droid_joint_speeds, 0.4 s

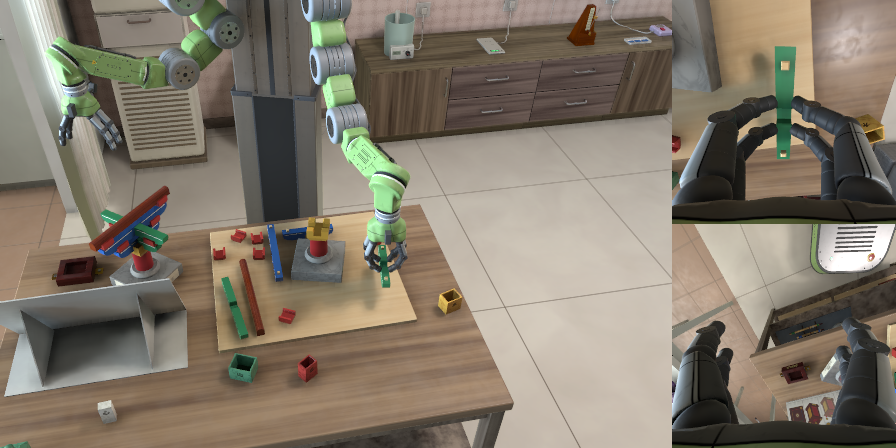R joints 48 -41 87 71 106 164 -32, 299 -436 1016, 0 0 -100, 0 100 0, 126, tips 18 -74 147, 18 74 147, -18 74 147, -18 -74 147. L joints 26 18 20 64 136 126 29, 522 414 874, 0 0 -100, -16 99 0, 13, tips 18 14 145, 18 -15 145, -18 -14 145, -18 15 145. Torso joints 787. Base. Camera 1653 458 1937, -76 -11 -64, -15 99 0

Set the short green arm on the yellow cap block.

[0.00, 0.00, 0.00, 0.00, 0.00, 0.00, 0.00, 0.00, 0.000, 0.000, 0.000, 0.000, 0.000, 0.000, 0.000, 0.000, 0.000, 0.000, 0.000, 0.000, -0.12, -0.31, 0.38, 0.18, -0.28, 0.42, -0.87, 1.00, 0.000, 0.000, 0.000, 0.000, 0.000, 0.000, 0.000, 0.000, 0.000, 0.000, 0.000, 0.000, 0.000, 0.000, 0.000, 0.000]
